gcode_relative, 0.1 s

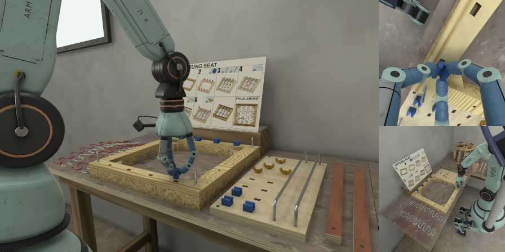R 255 -95 67, 0 0 -100, 100 -1 0, 19, tips 0 -16 145, 15 8 146, -16 9 146. Base. Camera -200 -458 283, 81 56 -18, 56 -83 -4

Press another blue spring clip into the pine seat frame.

G91 G1 X-0.2 Y0.4 Z-1.4 A-0.3 B-0.5 C-0.3 S3.6
